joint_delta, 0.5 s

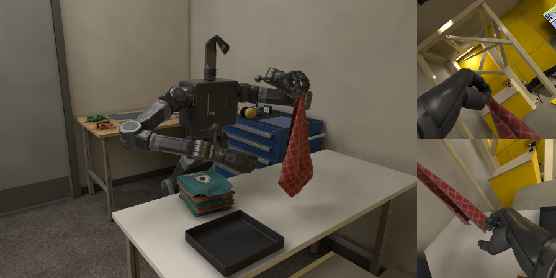R joints 47 63 -61 107 129 -25 13, 447 -125 1031, -18 92 -36, 98 19 -1, 31, tips 15 24 125, 21 70 126, 4 70 125, -13 70 122, -28 73 109. L joints 85 36 -58 124 20 -79 63, 518 68 1304, 76 -17 -62, -60 15 -78, 0, tips 16 -46 121, 21 -54 124, 4 -55 124, -12 -51 121, -28 -53 109. Torso joints 344. Base. Camera 1322 -999 1482, -77 57 -29, 60 80 2

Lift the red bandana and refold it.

R480493521492524487469499t500500500i500500500m500500500r500500500l500500500 L525476506497473455504500t502492496i499508497m500503498r500500500l500500500 B500500500
